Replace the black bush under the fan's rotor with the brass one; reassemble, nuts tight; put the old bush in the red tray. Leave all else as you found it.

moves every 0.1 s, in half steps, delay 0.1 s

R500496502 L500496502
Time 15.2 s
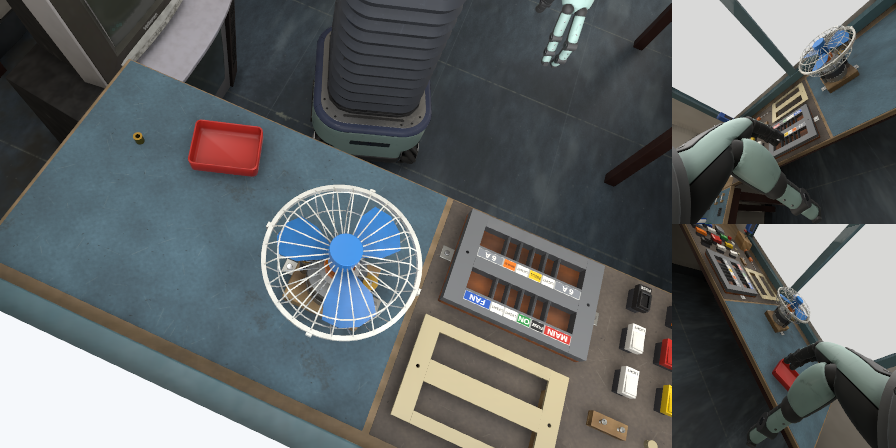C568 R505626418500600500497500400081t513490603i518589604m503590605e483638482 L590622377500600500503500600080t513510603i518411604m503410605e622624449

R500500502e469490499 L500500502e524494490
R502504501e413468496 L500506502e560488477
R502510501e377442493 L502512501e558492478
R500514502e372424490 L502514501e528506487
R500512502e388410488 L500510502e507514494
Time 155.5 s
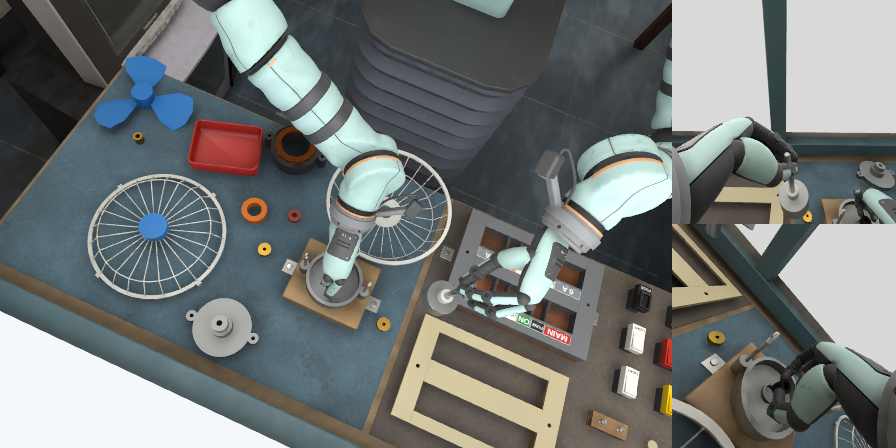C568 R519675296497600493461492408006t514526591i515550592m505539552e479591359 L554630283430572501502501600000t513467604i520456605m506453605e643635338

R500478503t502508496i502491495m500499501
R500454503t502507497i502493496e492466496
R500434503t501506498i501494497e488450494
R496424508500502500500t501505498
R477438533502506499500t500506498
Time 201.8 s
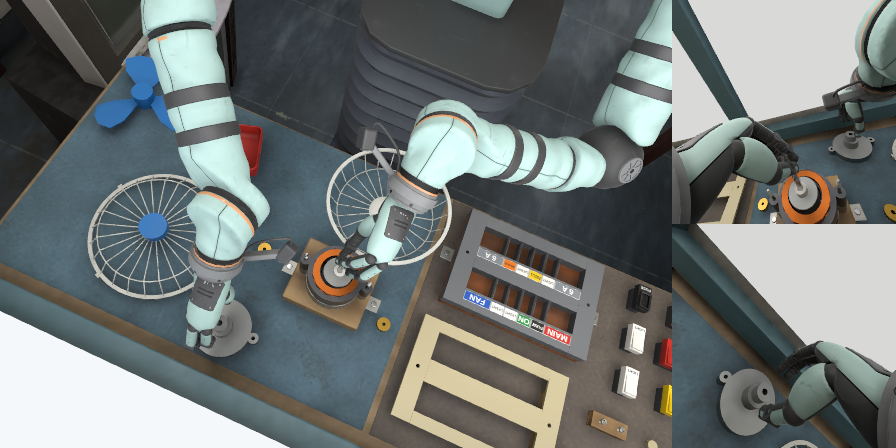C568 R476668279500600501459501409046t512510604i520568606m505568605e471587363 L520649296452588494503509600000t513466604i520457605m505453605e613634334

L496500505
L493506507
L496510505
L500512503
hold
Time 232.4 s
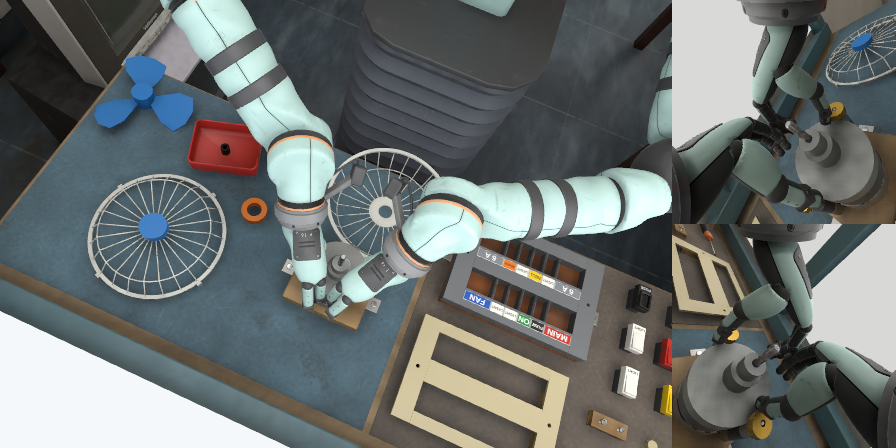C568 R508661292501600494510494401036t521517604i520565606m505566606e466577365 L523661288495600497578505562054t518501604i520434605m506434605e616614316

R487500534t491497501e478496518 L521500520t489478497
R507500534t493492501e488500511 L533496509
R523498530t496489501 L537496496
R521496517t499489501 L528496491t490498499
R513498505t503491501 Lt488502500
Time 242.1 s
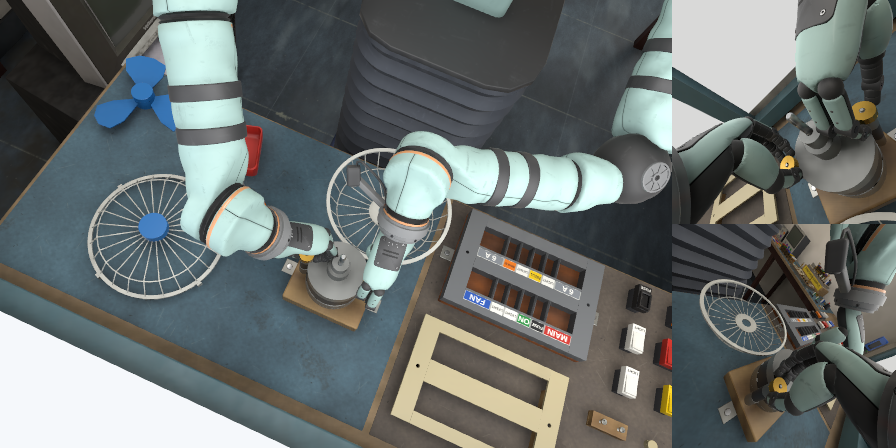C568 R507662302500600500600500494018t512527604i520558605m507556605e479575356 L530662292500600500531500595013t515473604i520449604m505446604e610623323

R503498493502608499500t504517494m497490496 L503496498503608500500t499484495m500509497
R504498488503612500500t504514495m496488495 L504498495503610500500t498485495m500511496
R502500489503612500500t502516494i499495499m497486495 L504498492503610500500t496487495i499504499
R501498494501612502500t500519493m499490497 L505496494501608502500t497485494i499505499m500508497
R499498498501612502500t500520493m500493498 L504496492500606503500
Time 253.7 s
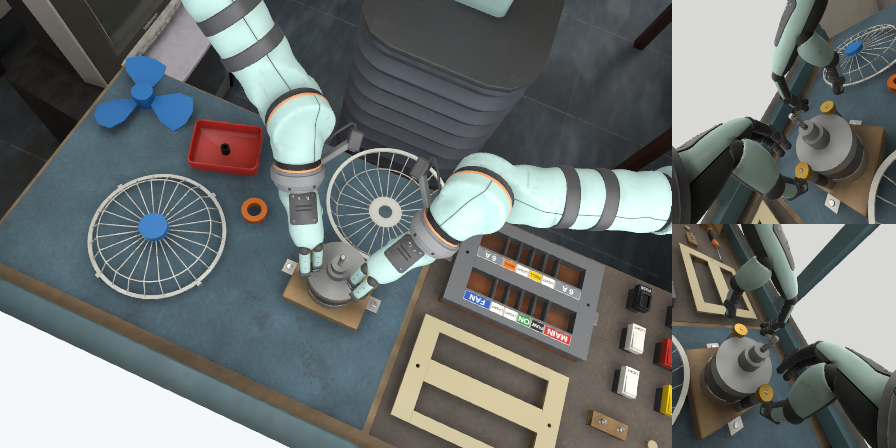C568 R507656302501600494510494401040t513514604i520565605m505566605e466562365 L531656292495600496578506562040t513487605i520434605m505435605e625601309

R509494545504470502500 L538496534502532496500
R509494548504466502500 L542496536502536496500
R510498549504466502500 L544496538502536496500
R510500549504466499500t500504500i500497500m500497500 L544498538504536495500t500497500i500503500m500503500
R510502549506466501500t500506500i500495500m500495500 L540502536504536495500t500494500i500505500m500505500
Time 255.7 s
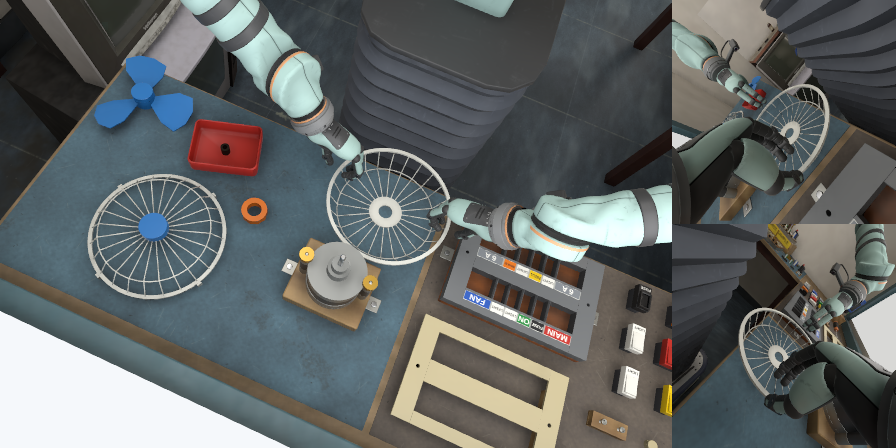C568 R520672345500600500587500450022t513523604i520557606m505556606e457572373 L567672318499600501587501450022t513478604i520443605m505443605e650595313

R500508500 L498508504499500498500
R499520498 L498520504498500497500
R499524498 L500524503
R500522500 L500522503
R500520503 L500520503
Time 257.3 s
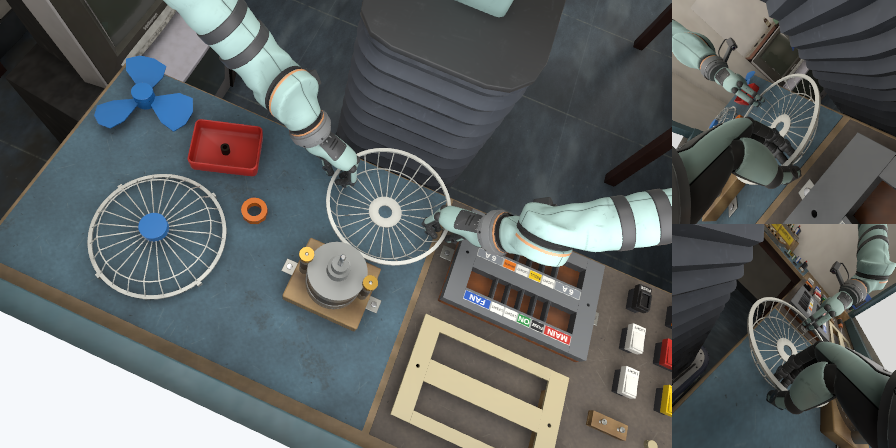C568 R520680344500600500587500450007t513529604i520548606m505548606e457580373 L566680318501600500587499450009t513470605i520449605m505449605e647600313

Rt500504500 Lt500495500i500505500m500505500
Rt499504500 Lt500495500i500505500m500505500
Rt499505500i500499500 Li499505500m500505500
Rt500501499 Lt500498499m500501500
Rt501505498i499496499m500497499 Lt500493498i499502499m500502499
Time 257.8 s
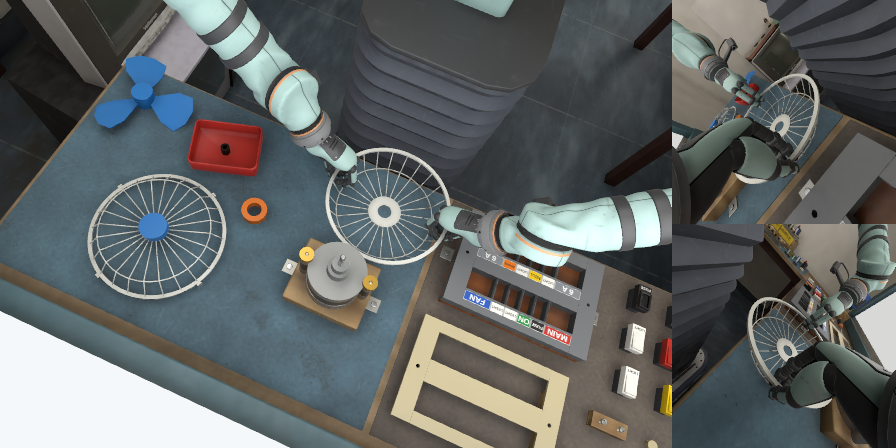C568 R520680344500600500587500450001t513533605i520544606m505549605e457580373 L566680318501600500587499450000t513466605i520455606m505455606e647600313

Rt501510496i498493497m500495498 Lt501488495i499504498m500504497
Rt501513495i498492496m500494497 Lt501485494i499505497m499505496
Ri498493497 Lt501487494m499505497
Rt501508497i499496498m500499500 Lt501488495i498506498m499505498
Rt501509497i498496499
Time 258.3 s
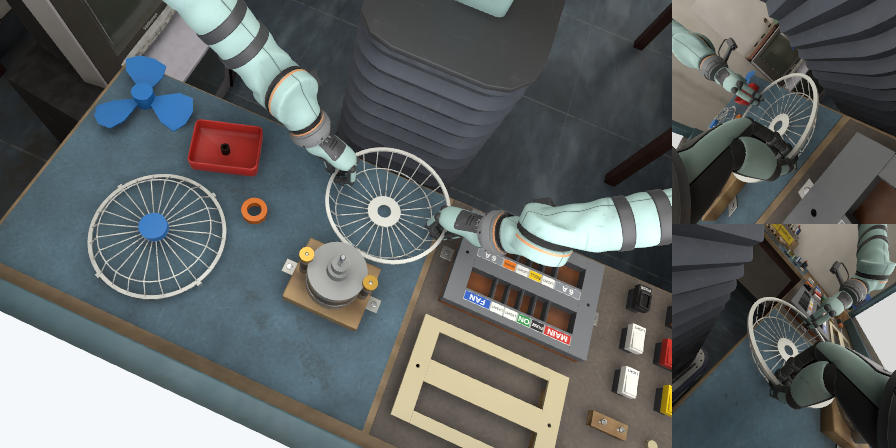C568 R520680344500600500587500450000t513535604i520542605m506544603e457580373 L566680318501600500587499450000t513462604i520456605m505456604e647600313

Rt501510496i498494498
Rt502512496m499498500
R501496502i498493497m499498499 L500496503
R501486502 L500486503
R501474502i498493497 L500474503
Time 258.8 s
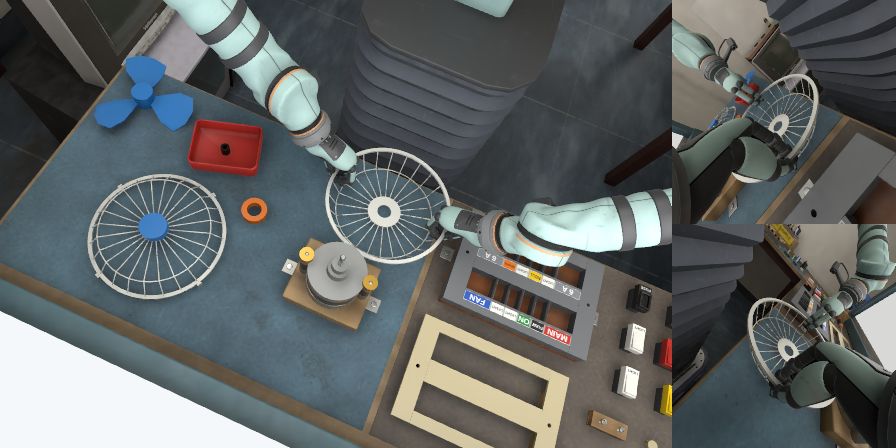C568 R520680344500600500587500450000t513535604i520542605m505544603e457580373 L566680318501600500587499450000t513463604i519456605m505457604e647600313

R501462502 L500460503
R501448502 L500448503
R500430500 L500432503
R500418500 L501418502
R500412500 L499412498
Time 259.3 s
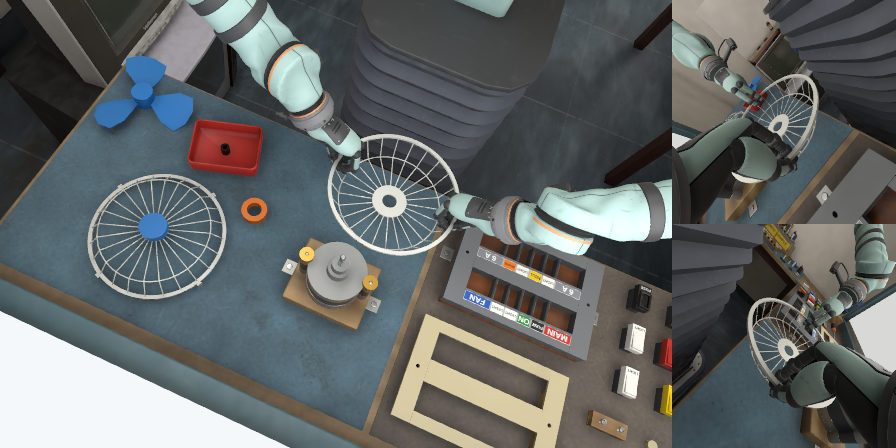C568 R520667344500600500587500450000t513535604i520541605m505544603e456568374 L566666318501600500587499450000t513463604i519456605m505457604e650593312

R500410497 L498410497e509442491
R498410494 L498410497t501488496e507442493
R494410492 L495412493
R490414482 L489416484
R482424471 L481424472
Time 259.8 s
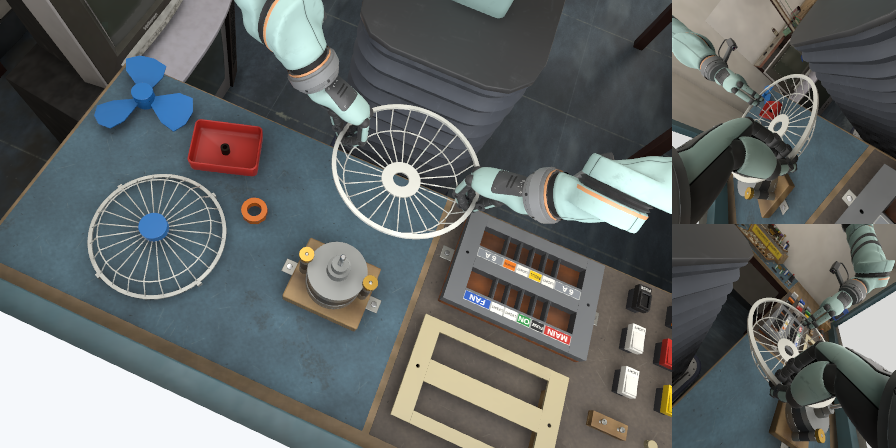C568 R519643342500600500587500450000t513535604i520542605m505544603e459545377 L565643316501600500587499450000t512462604i519456605m505457604e653578310

R467452452 L466452455i499506497
R457478438e514488492 L455478439m500505498
R449492431e510508483 L448492432
R448496429e508516480 L446498430t500488495
R449496431e508520477 L449498431
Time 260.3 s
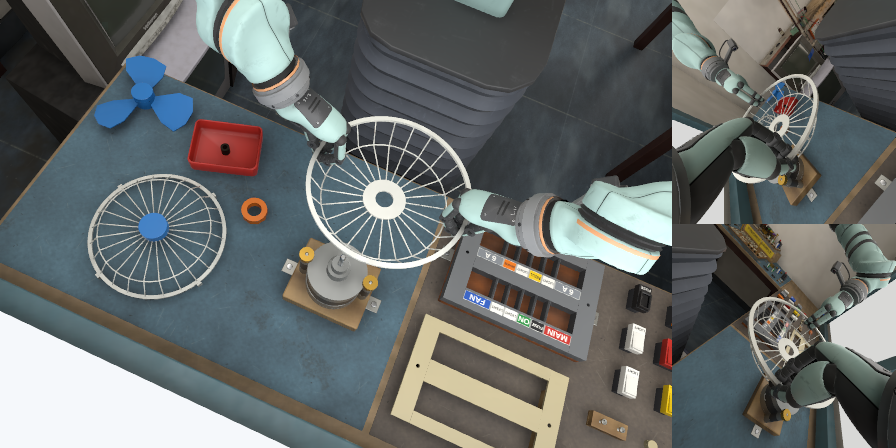C568 R508635327500600500587500450000t513535604i520542605m505544603e464535378 L555635301501600501587499450000t512463604i519457605m505458604e643575307

R450494432e508522477 L451498434i499505498
R457500438e508532473 L456502440
R462508446e500542476 L462510449
R477524467e495544482 L475526468
R490540490t501512495m500499500e495546482 L489540488
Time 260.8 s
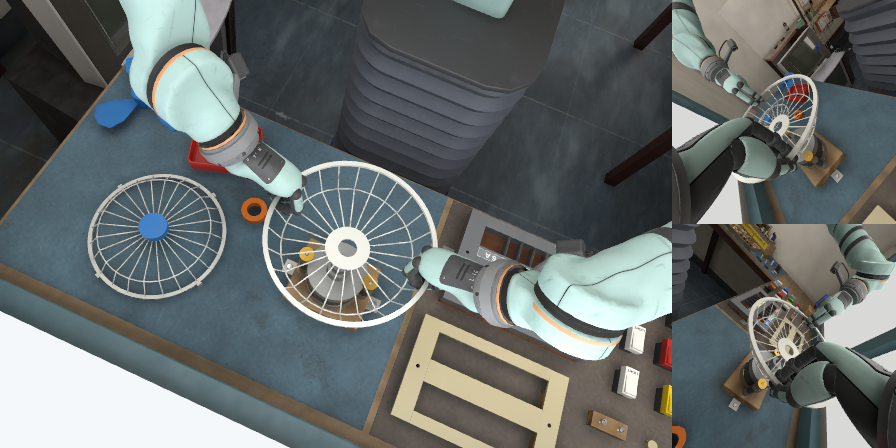C568 R496637310500600501587500450000t513535604i520542605m505544603e465542372 L543637284501600501587500450000t512462604i519457605m505458604e626579304

R499540498e495540486 L497542500
R503532500 L502536503
R504518502 L502522503
R502504503
hold
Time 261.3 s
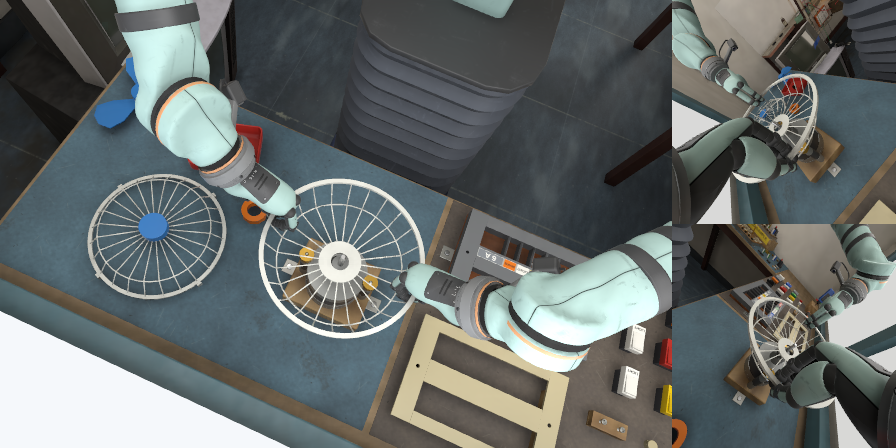C568 R496646310500600500587500450000t513535604i520542605m505544603e464550370 L542646283501600500587499450000t512462604i519457605m505458604e622585304

L501498504
hold
R504504502 L502506503
R507510503 L505512504
R504512502 L505514504
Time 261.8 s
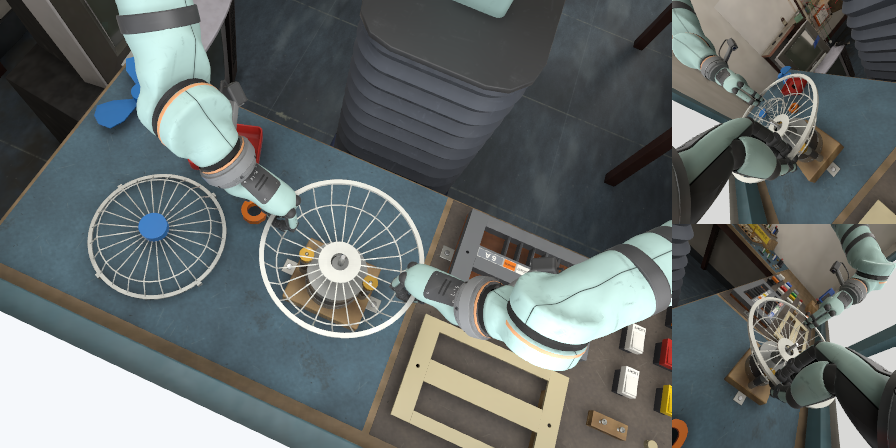C568 R496647310500600500587500450000t513535604i520542605m505544603e464551370 L542647284501600500587499450000t512462604i519457605m505458604e622586305

R504510502 L502510503
R502504503t501510496m501500500 L500506503
R501498502t501508497i499495498
Rt501510496i498494497
Rt501512496m500499500
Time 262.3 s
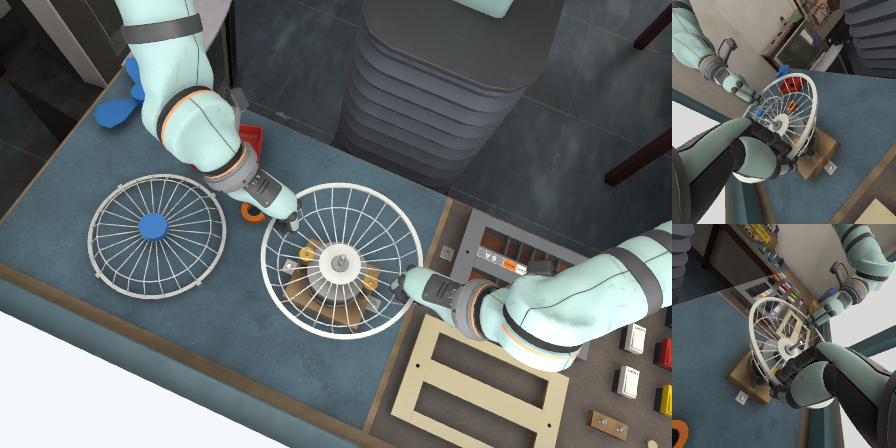C568 R496649310500600500587500450000t513535604i520541605m506544603e464553369 L543649284501600500587499450000t512462604i519457605m505458604e622588305

R501498502m499498499
R501502502i499494498 L501502502
R503506500 L501506502
R503508500m500498499 L500508503
R501508502 L500508503t499488495
hold
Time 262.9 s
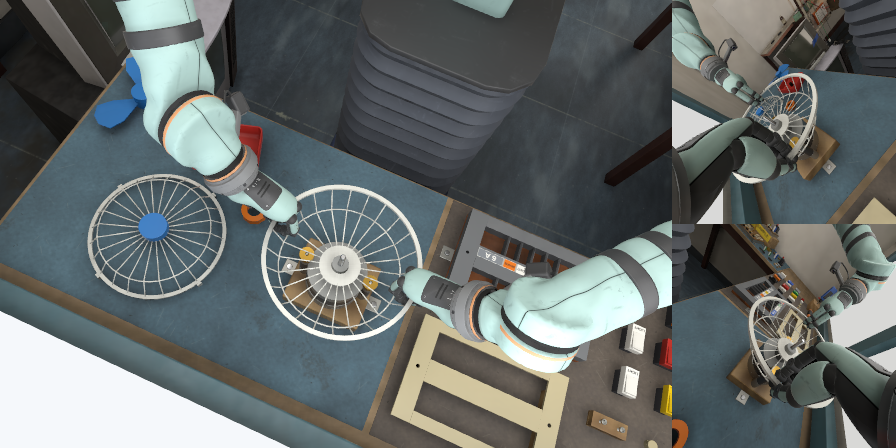C568 R496651310500600500587500450000t512535604i520541605m505543603e464555368 L543651284501600500587499450000t512462604i519457605m505458604e622589305

hold
Rt502513495i498493497
hold
Rt501510496i498495498 Lt500491497i499504499m500503498
Rt500503499i499498500m500499500 Lt500497499i500501500m500501500
Rt500499500i500501500m500501500 Lt500501500i500499500m500499500
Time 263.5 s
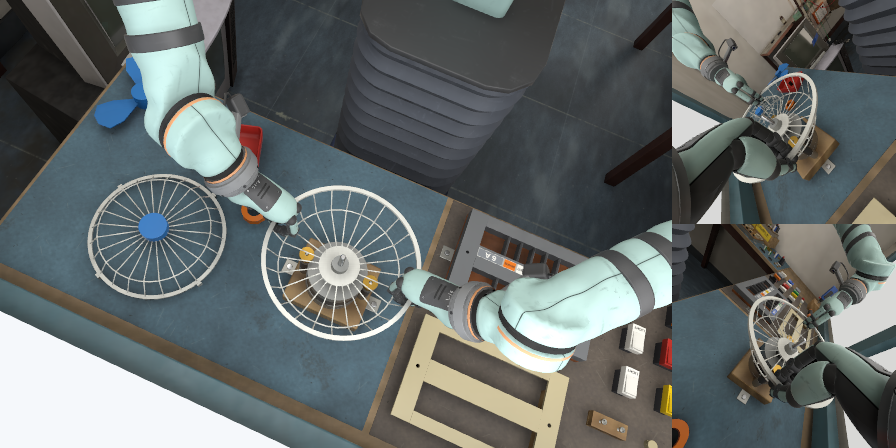C568 R496652310500600500587500450000t513535604i520541605m505543603e464555368 L543652284501600500587499450000t512463604i519456605m505457604e622589305

Rt500499500i500501500m500502500 Lt500501500m500499500
Rt500498500i500502500m500503500 Lt500501500i500498500m500498500
Rt500498500i500503500m500503500 Lt500502500i500497500m500497500
Rt500494500i501509500m500507501 Lt500507500i500493500m500494500
Rt500490500i501516500m500515502 Lt500512500i501486500m500486500
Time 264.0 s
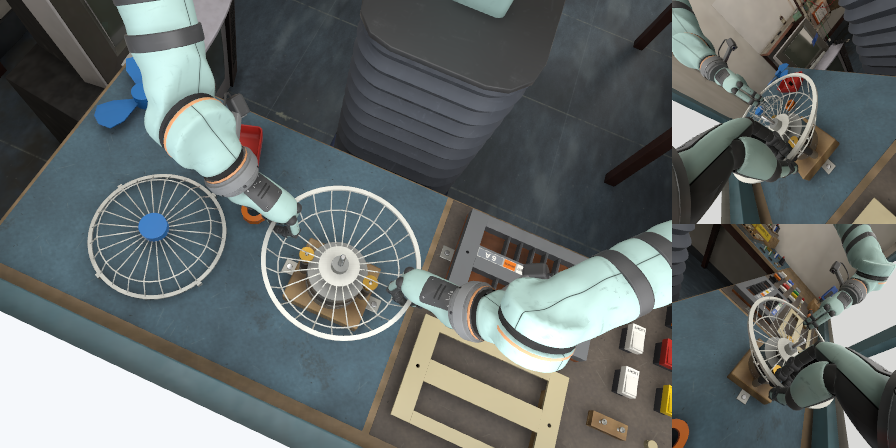C568 R496652310500600500587500450000t512532604i520543605m505546603e464555368 L543652284501600500587499450000t512465605i519454605m505455604e622589305

Ri500515500 Lt500511500i501484500m500485500
Ri499508500m500506501 Lt500508500i500487500m500487500
Ri499502500 Li500498501m500497501
Ri500499500 Li500504501m500502501
hold
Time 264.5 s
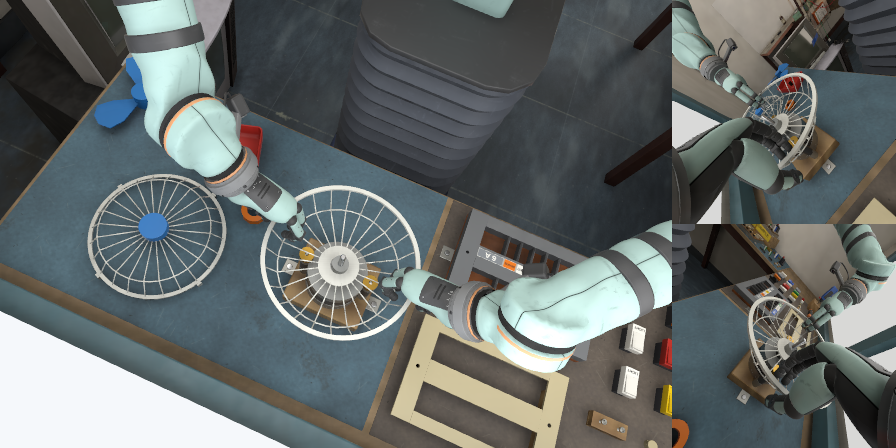C568 R496652310500600500587500450022t512523604i520558605m505557605e464555368 L543652284501600500587499450025t512477605i520439605m505440605e622589305

hold
hold
R502482503 L501478502
R502466503t500496500i500503500m500503500 L502456503
R499448508t500491500i500509500m500509500 L508442504500498500500
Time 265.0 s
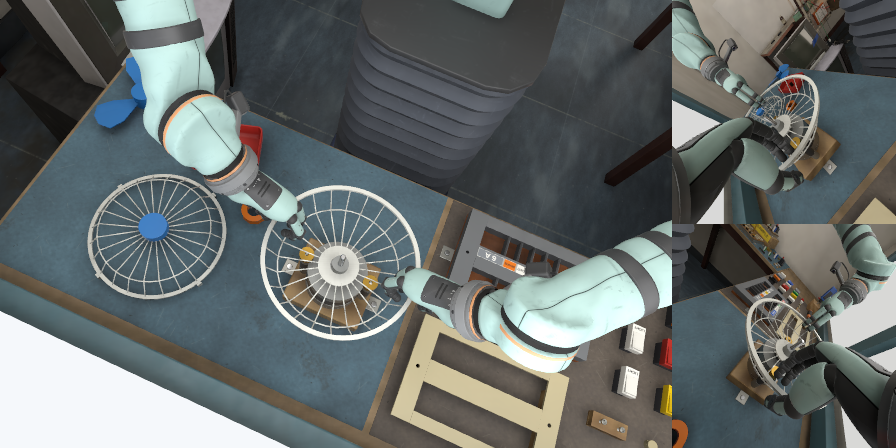C568 R496650309500600500587500450022t512522604i520557605m505557605e464554369 L543649283501600500587499450022t512478605i520443606m505443605e622588305

R491438519t500486500i500513500m500513500 L515438507500494500500e523460494
R476456546500496500500 L527448511500482500500e542458497
R460482572500494500500e457484554 L542464515500472500500
R455506578500494500500e451504556 L551474518501466502500
R460528572503494500500e456524545 L554478518501464502500
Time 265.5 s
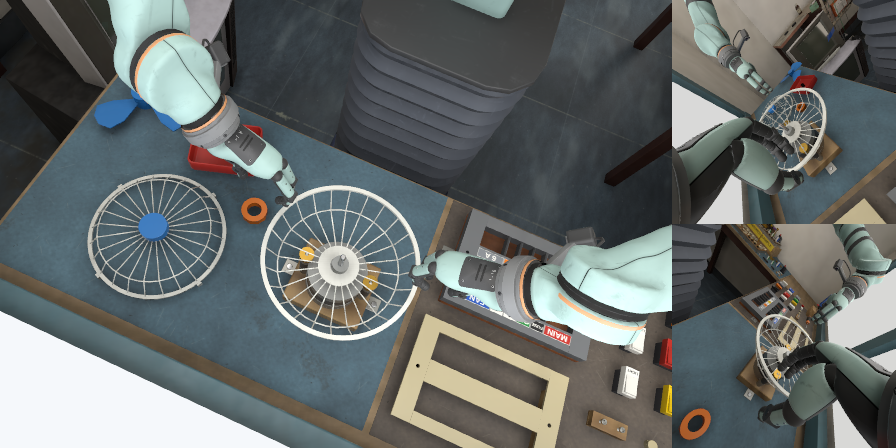C568 R490640321500600499588500452049t512508605i520570605m505570605e459544378 L550637286501600499594499465022t512478605i520443606m505443605e633578304

R476558546e464554522 L554478518500464500500
R490584517e481572491 L556478517500466500500
R498594504500500500500 L555478515500466500500
R503594500 L555476515502464499500
R501588502 L556476517502464499500
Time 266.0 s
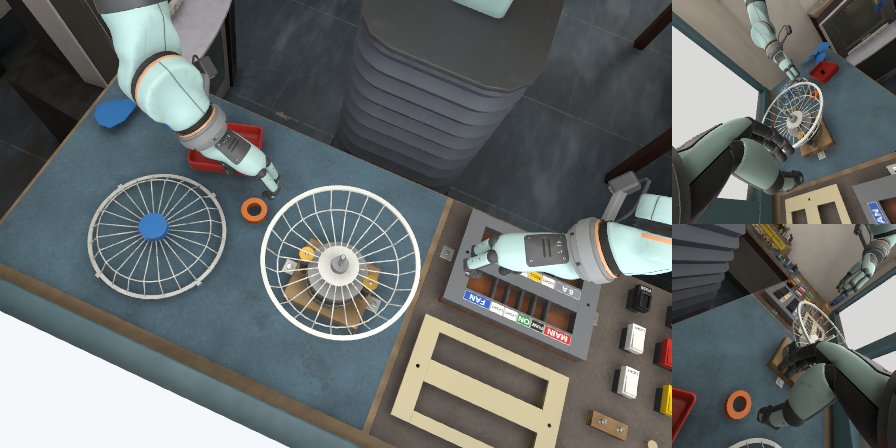C568 R485658329500600501589500454050t512508604i520570605m505570605e451559382 L563632290500600499600500495022t512478605i520443606m505443605e653568310

R500578503 L554478518501466502500
R501558504 L547480518501470502500
R502538503 L537482515500476500500
R501518502 L520488508
L507496503502496499500
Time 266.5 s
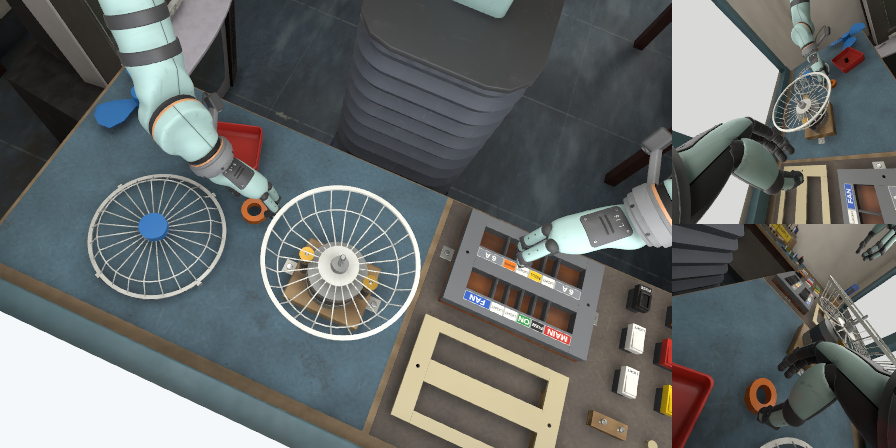C568 R485678329500600501589500454050t512508604i520570605m505570605e452575379 L577626294499600499597501526022t512478605i520443606m505443605e666560319

hold
hold
R499514498
R499532498
R498534501
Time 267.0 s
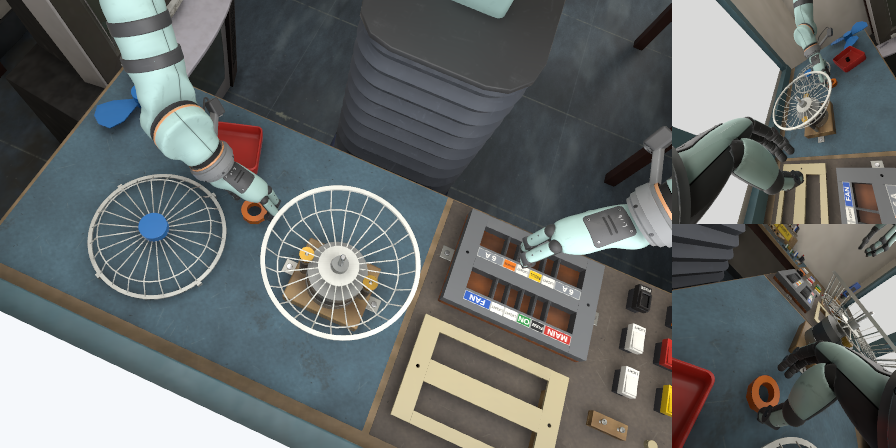C568 R485681328500600500589500454050t512508604i520570605m505570605e452578379 L577626294500600500596500527022t512478605i520443606m505443605e667559320

R501526502
R500514503
R500504503
hold
Rt500503500i500497500m500497500
Rt500506500i500495500m500495500
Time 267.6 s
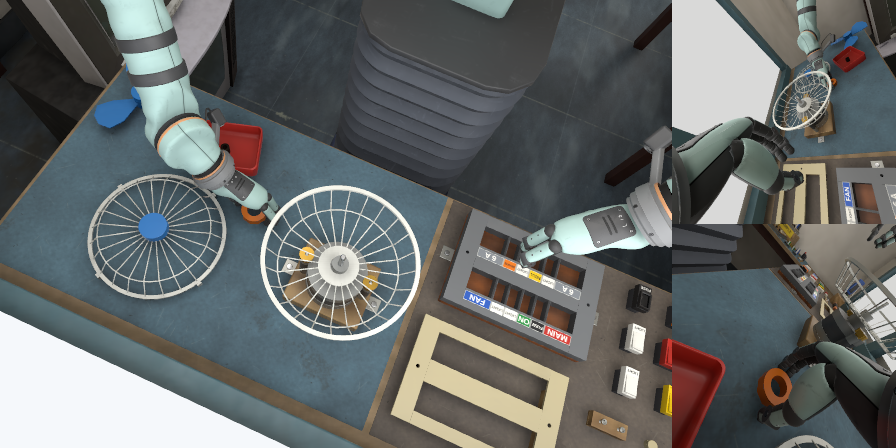C568 R485686328500600500589500454050t512508604i520570605m505570605e453584378 L577626294500600500596500527022t512478605i520443606m505443605e667559320

Ri500495500
Rt500505500i500495500m500495500
Rt500504500i500495500m500495500
Rt500499500i499500500m500495500
Rm500495500
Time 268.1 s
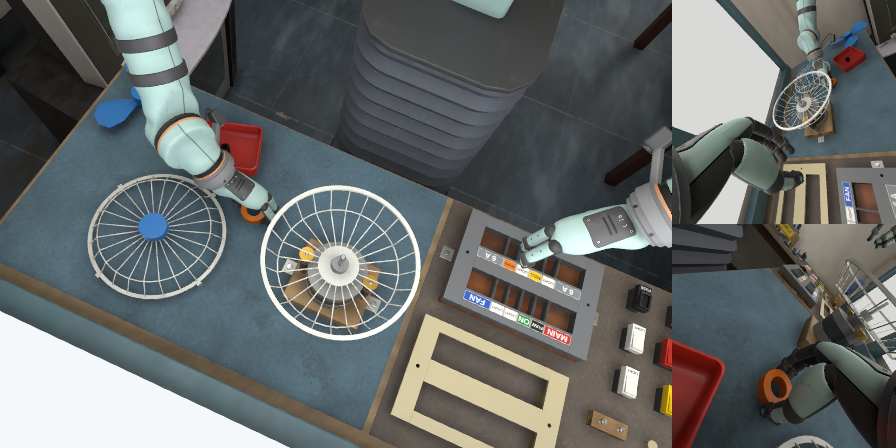C568 R485686328500600500589500454039t512513605i521564605m505563605e453584378 L577626294500600500596500527022t512478605i520443606m505443605e667559320

Rt501512498i499495499m500496499
Rt502526494i499488498m500492497
Rt502523495i499490499m500493497
Rt501522495i499490499m500491497
Rt502522495i499488498m500489497
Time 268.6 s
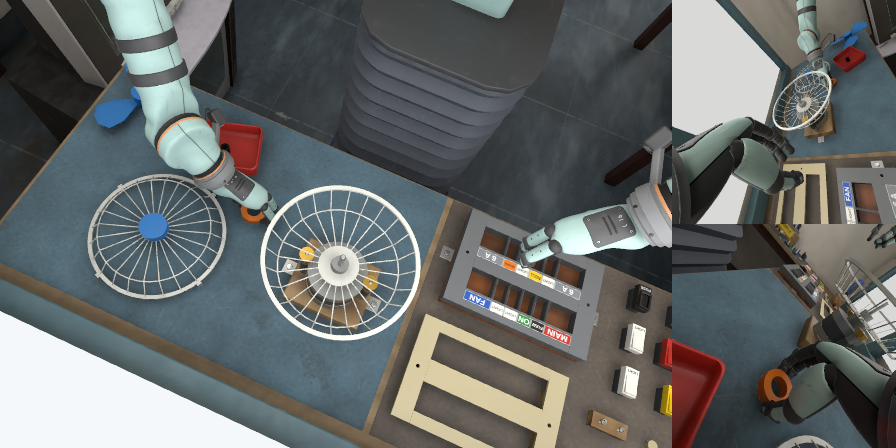C568 R485686328500600500589500454036t513515604i520564605m505563605e453584378 L577626294500600500596500527022t512478605i520443606m505443605e667559320

hold
hold
hold
R501482502
R501462502
R500444503
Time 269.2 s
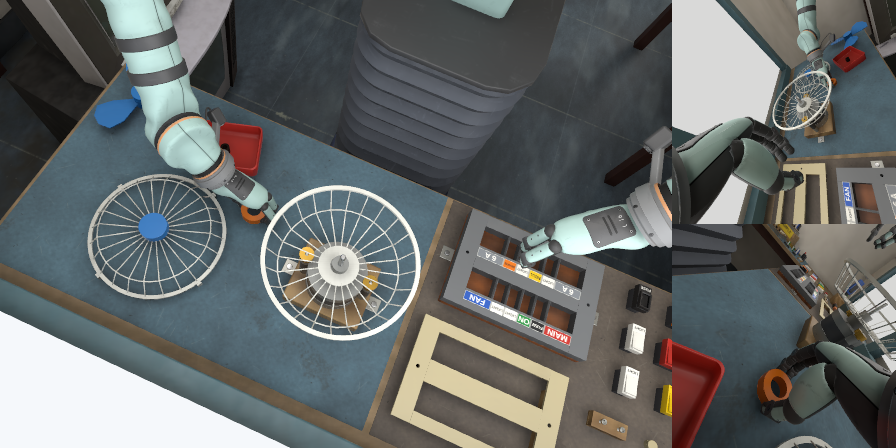C568 R485686328500600500589500454036t513515604i520563605m506562605e453582379 L577626294500600500596500527022t512478605i520443606m505443605e667559320

R501428502500498500500t502524493m499489496
R503418500500490500500t502527492i498486497m499487496
R503414498500480500500t503530490i498485496m499486495
R505416497500472500500t503531490i498484496m500485495
R508416494502466499500
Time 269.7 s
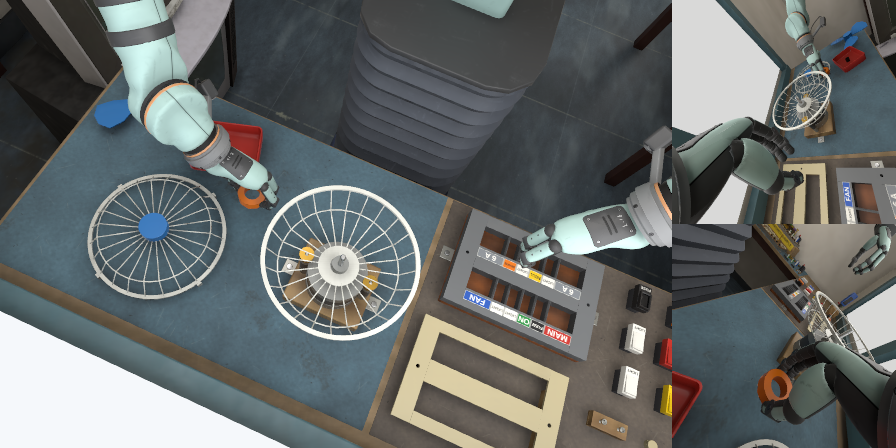C568 R485666328499600499592500461035t513515604i520563605m505562605e452566380 L577626294500600500596500527022t512478605i520443606m505443605e667559320

R508418494502464499500m500485494
R510422493500464500500
R517432486500466500500
R527446476500466500500
R545464459500468500500t502528491i498486497m500487496
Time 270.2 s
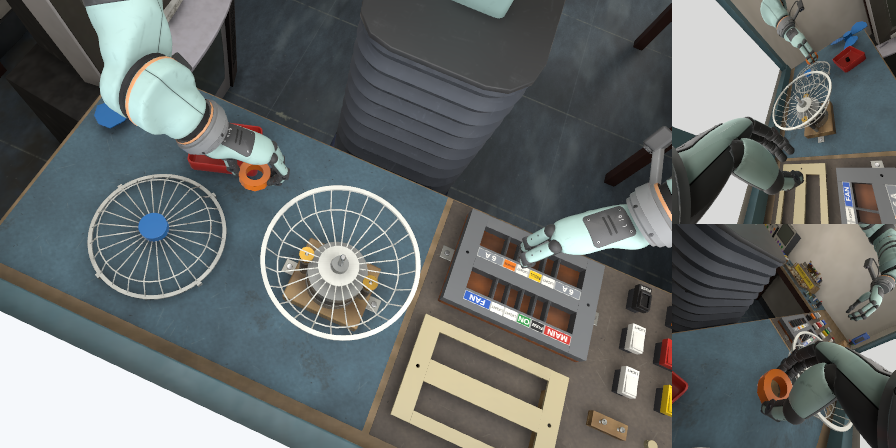C568 R488645325500600499600500492035t513515604i520563605m505562605e456553378 L577626294500600500596500527022t512478605i520443606m505443605e667559320

R563480444500472500500t502522495i498489498m500490497
R575492433500472500500t502524494i498488498m500489497
R578500431500472500500t502527492i498486497m500487496
R578502431500472500500t502530490i498484496m500486495
R577504432499474498500t503532490m500485495
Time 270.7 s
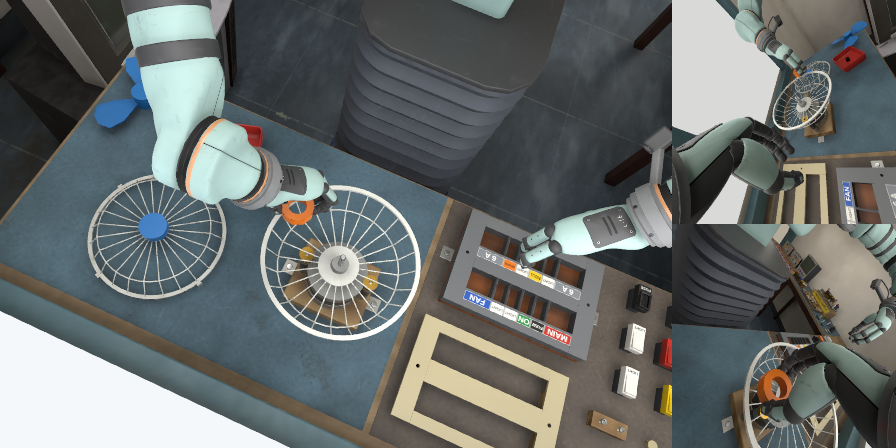C568 R505641309500600500598500521035t513515604i520563605m505562605e472557361 L577626294500600500596500527022t512478605i520443606m505443605e666559320

R559522449497480500500
R540540467497488500500
R519546485497494500500
R503540498
R496522505
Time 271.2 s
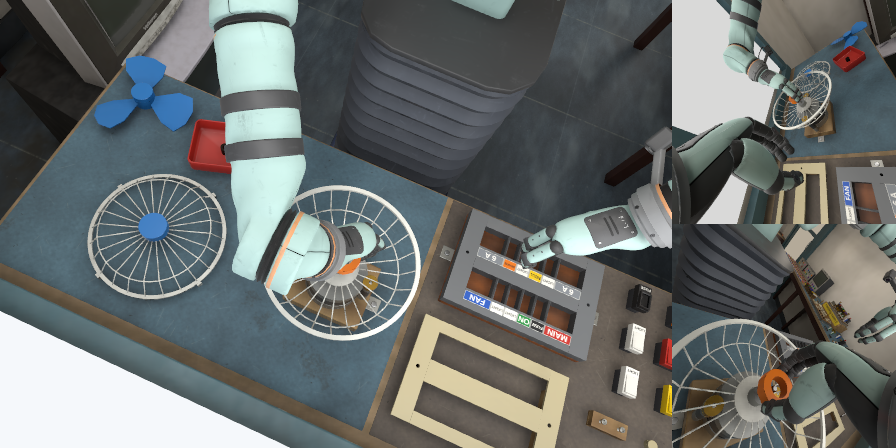C568 R519648296500600500593500537035t513515604i520563605m505562605e492575351 L578626293500600500596500527022t512478605i520443606m505443605e667559320

hold
hold
hold
hold
hold
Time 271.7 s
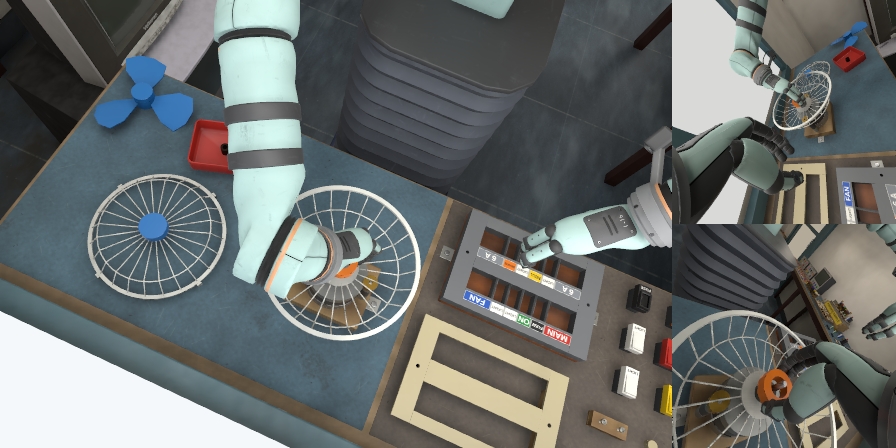C568 R519651296500600500593500537035t513516604i520563605m505562605e493577351 L578626294500600500596500527022t512478605i520443606m505443605e667559320

hold
hold
R497502507
R497504507
R499502506
hold
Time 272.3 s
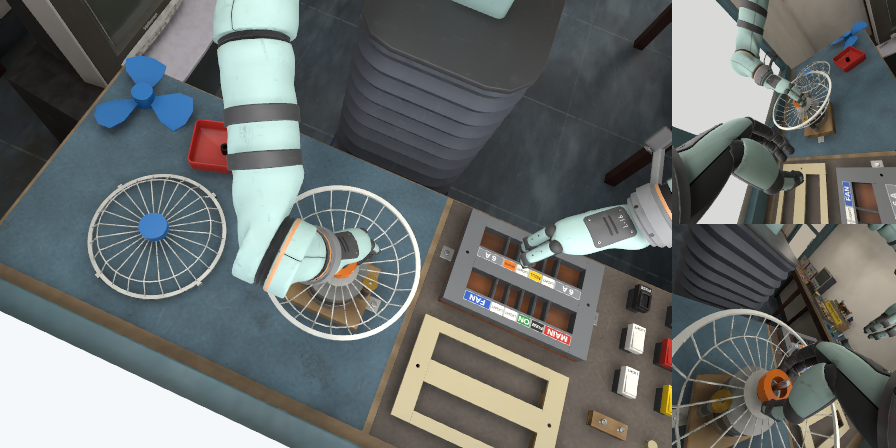C568 R519652297500600499593500537035t513516604i520563605m505562605e493578351 L578626294500600500596500527022t512478605i520443606m505443605e667559320

hold
hold
R499504506
R499510506
R501508504
hold
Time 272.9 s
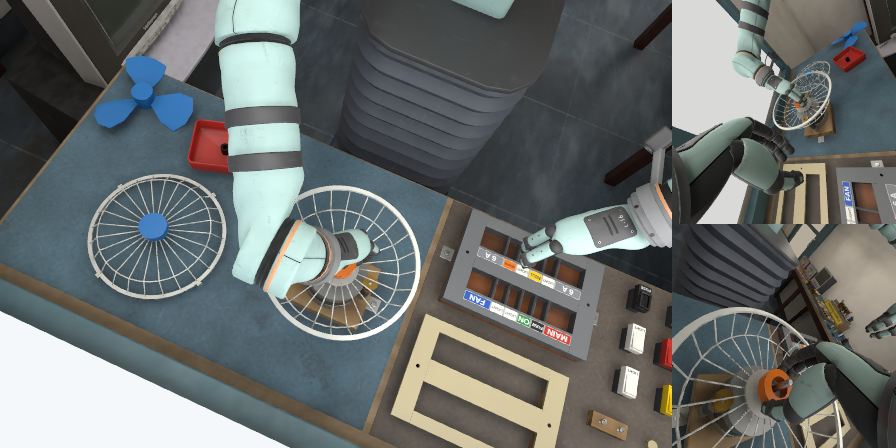C568 R519653297500600499593500537035t513515604i520563605m505562605e493579351 L578626294500600500596500527022t512478605i520443606m505443605e667559320

hold
R498496504
R498490504
R501490504
hold
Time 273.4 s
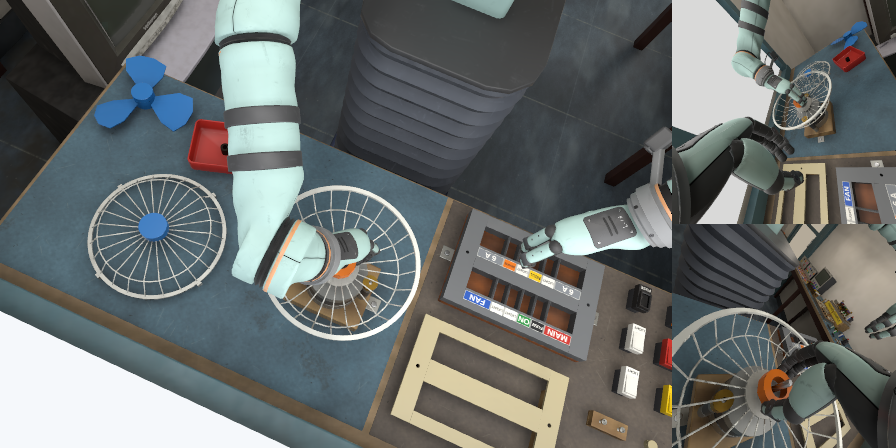C568 R519653297500600500593500537035t513515604i520563605m505562605e493578351 L578627294500600500596500527022t512478605i520443606m505443605e666559320

R499494506
hold
hold
R501500504t502531489
R500504503
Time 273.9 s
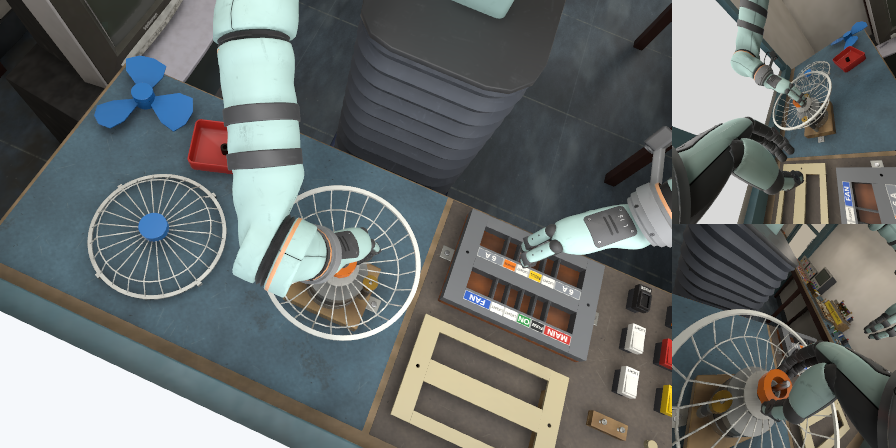C568 R519652297500600499593500537035t513515604i520563605m505562605e493578351 L578626294500600500596500527022t512478605i520443606m505443605e667559320

hold
R500500503
hold
R502500506
R503500508
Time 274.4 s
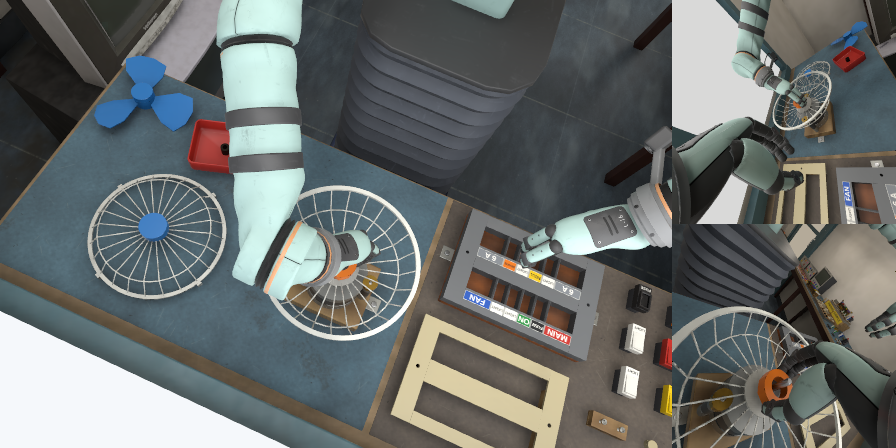C568 R519653296500600499593500537035t512515604i520563605m505562605e493579351 L578626294500600500596500527022t512478605i520443606m505443605e667559320

R501500509
R497498507
R495498506
hold
R497498502
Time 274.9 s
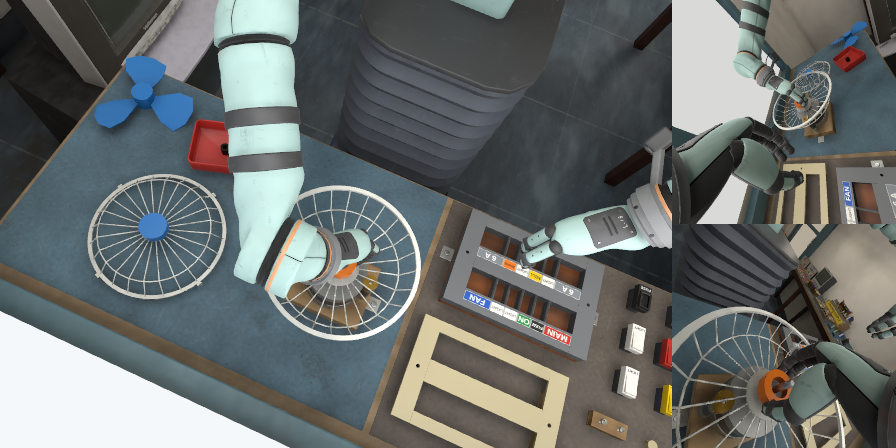C568 R519654297500600499593500537035t512515604i520563605m505562605e493579351 L578626294500600500596500527022t512478605i520443606m505443605e667559320

R497498500
R498498501
R500498503
R499498506
hold
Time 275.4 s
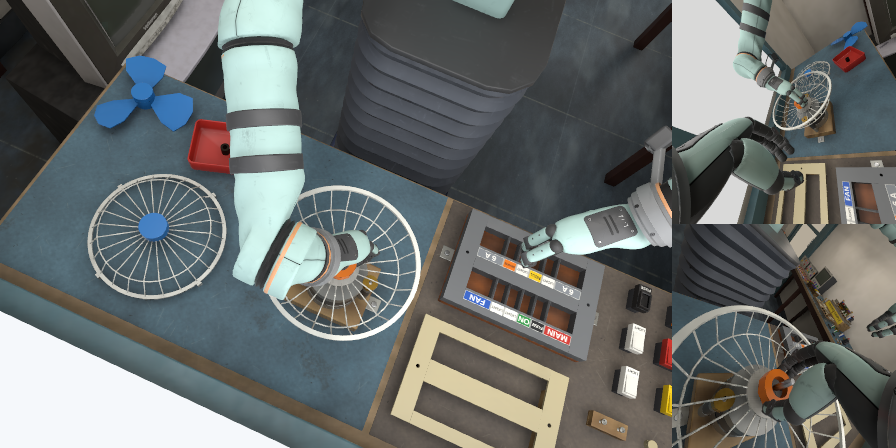C568 R519654297500600499593500537035t512516604i520563605m505562605e494580351 L578626294500600500596500527022t512478605i520443606m505443605e666559320

R501498504
hold
hold
R498498504
R498500504500504500500t503528492i499485497m500486495
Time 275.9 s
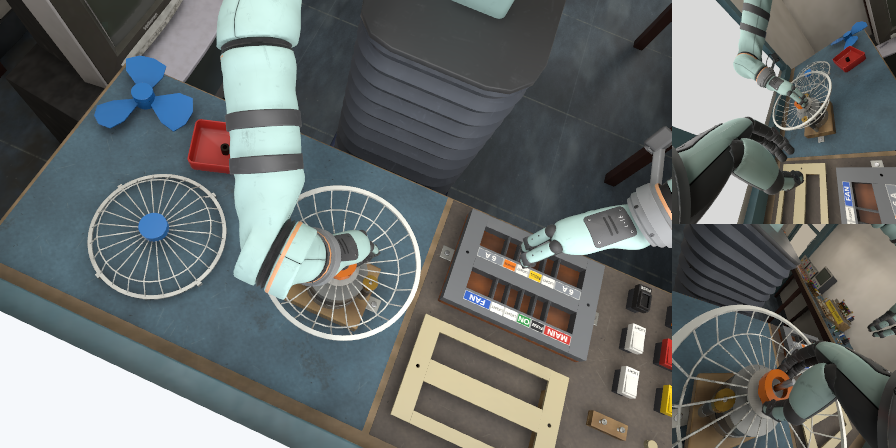C568 R519655297500600499593500537035t512516604i520563605m505563605e493580351 L578626294500600500596500527022t512478605i520443606m505443605e667559320

R498500504501530502500t503521495i499488498m500489496
R498498504501560502500t503524493i498487497m500487495e447454515
R498498504500584500500t504528492i498485497m499486495
R496498505500602500500t504531490i498483496m499485495
R498498504499608498500
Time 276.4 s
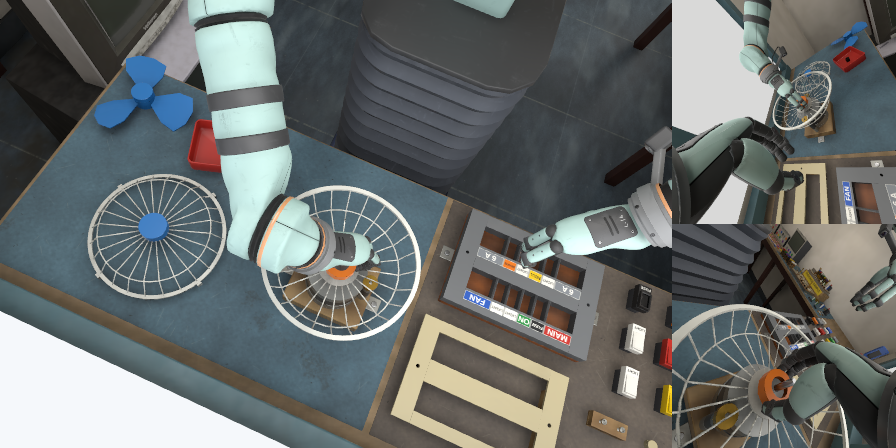C568 R519655297499600500600501498035t512516604i520563605m506563605e483571354 L578626294500600500596500527022t512478605i520443606m505443605e666559320

R498498504499608498500
R501498504500610500500
R501498504500610500500
R500498503500608500500
R497498502500608500500e590464479
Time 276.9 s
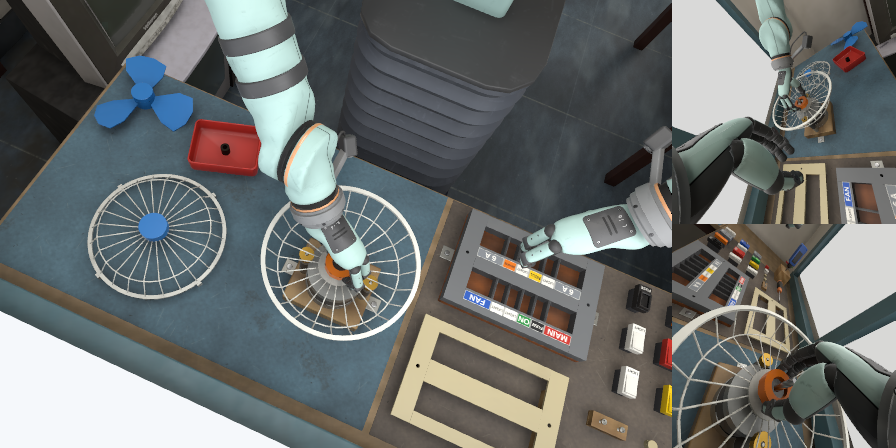C568 R519655297500600500551500414034t512516604i521563605m505562605e483554356 L577626294500600500596500527022t512478605i520443606m505443605e666559320

R497496502498610501500e569488484
R497498502500610503500e534518486
R498498504501608502500e512542486
R496498505503608500500e526544484
R498498504500608500500e546544482
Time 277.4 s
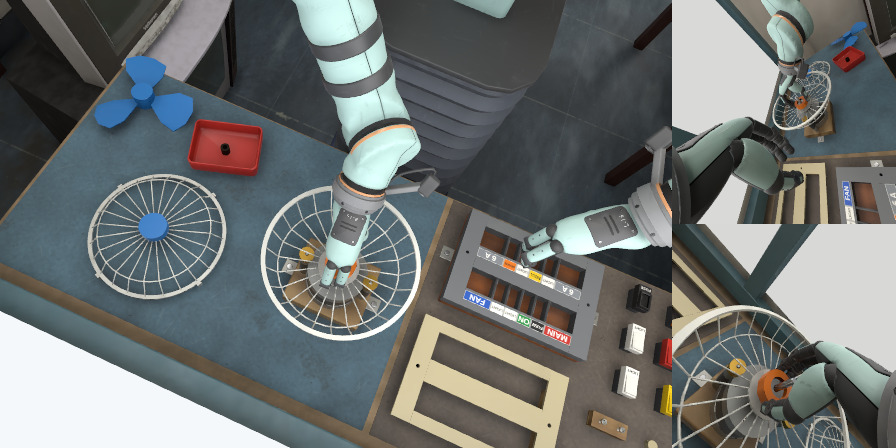C568 R519655297500600499453500412034t513515604i521562605m505562605e496554352 L578626294500600500596500527022t512478605i520443606m505443605e666559320

R500498503498606501500e539558485
R498498504500592500500
R498498504500574500500
R498498504500542500500
hold
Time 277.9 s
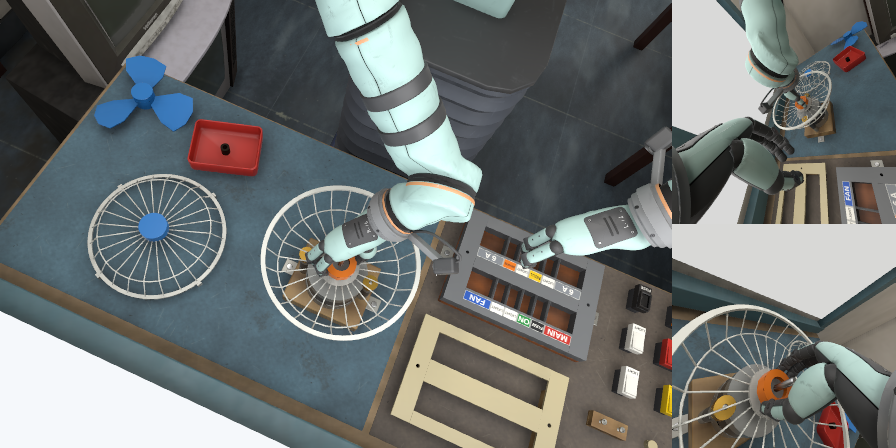C568 R519655297500600500402500482034t514515604i521562605m505561605e507565348 L578626293500600500596500527022t512478605i520443606m505443605e666559320

hold
Rt501525493i498488497m500489496
R498498504500500500500t500509499i499496499m500496499
Rt500499500i500501500m500501500
Rt500499500i500501500m500501500
